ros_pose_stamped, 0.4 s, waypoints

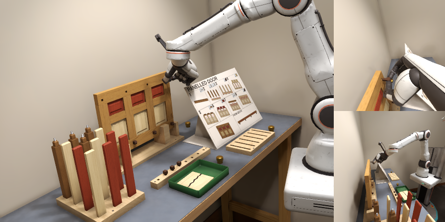R 700 -244 290, 67 -27 -69, -38 -92 0, 0, tips 25 51 154, 26 80 156, 9 64 89, -14 61 80, -31 60 72. Base. Camera 99 1050 610, 42 -85 -30, -91 -41 -11
pose: {position: {x: 0.7001, y: -0.2442, z: 0.2898}, orientation: {x: 0.902, y: -0.179, z: 0.385, w: 0.075}}
gripper: {position: 0.0000}
thumb: {thumb_x: 0.0248, thumb_y: 0.0509, thumb_z: 0.1542}
index: {index_x: 0.0259, index_y: 0.0800, index_z: 0.1562}
middle: {middle_x: 0.0093, middle_y: 0.0638, middle_z: 0.0891}
ring: {ring_x: -0.0140, ring_y: 0.0612, ring_z: 0.0795}
little: {little_x: -0.0312, little_y: 0.0597, little_z: 0.0723}
base: {forward: 0.0000, left: 0.0000, turn_left: 0.000}

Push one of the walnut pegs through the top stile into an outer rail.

pose: {position: {x: 0.7099, y: -0.2464, z: 0.2898}, orientation: {x: 0.904, y: -0.176, z: 0.382, w: 0.075}}
thumb: {thumb_x: 0.0255, thumb_y: 0.0568, thumb_z: 0.1517}
index: {index_x: 0.0270, index_y: 0.0746, index_z: 0.1537}
middle: {middle_x: 0.0093, middle_y: 0.0629, middle_z: 0.0897}
ring: {ring_x: -0.0142, ring_y: 0.0616, ring_z: 0.0792}
little: {little_x: -0.0303, little_y: 0.0587, little_z: 0.0729}
base: {forward: 0.0002, left: 0.0005, turn_left: 0.000}
